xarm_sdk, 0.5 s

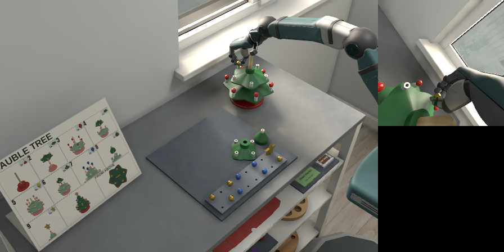R 766 -8 147, 2 -12 -99, 99 13 0, 9, tips 15 34 124, 24 58 125, 6 58 125. Camera -146 1190 1195, 52 -52 -68, -71 -71 0
arm.set_servo_cartesian([765.7, -7.8, 146.9, 179.8, 6.9, 97.7])
arm.set_gripper_position(78)
arm.move_thumb(14.6, 34.3, 123.8)
arm.move_index(23.7, 58.1, 124.6)
arm.move_middle(5.7, 58.0, 125.1)

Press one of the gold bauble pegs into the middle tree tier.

arm.set_servo_cartesian([765.5, -6.5, 161.5, 180.2, 6.9, 98.0])
arm.set_gripper_position(215)
arm.move_thumb(14.8, 26.8, 124.2)
arm.move_index(23.9, 66.9, 125.2)
arm.move_middle(5.8, 67.2, 125.5)
